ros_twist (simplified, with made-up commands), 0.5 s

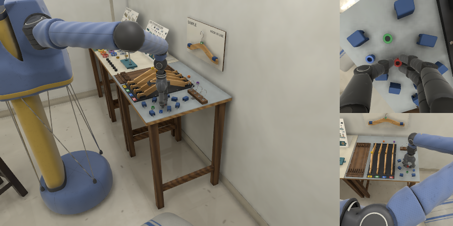R 636 -388 842, 0 0 -100, 47 88 0, 10, tips 0 -17 176, 15 16 178, -15 16 178. Base. Camera 152 -1672 1651, 32 78 -54, 91 -40 -4

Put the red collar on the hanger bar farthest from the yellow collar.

twist: {linear: {x: 0.013, y: 0.027, z: 0.058}, angular: {x: 0.00, y: 0.00, z: 0.00}}
gripper: {position: 0.000}
thumb: {thumb_x: 0.000, thumb_y: 0.009, thumb_z: -0.005}
index: {index_x: 0.000, index_y: -0.008, index_z: -0.004}
middle: {middle_x: 0.000, middle_y: -0.008, middle_z: -0.002}
cmd_vel: {linear: {x: 0.000, y: 0.000}, angular: {z: 0.000}}
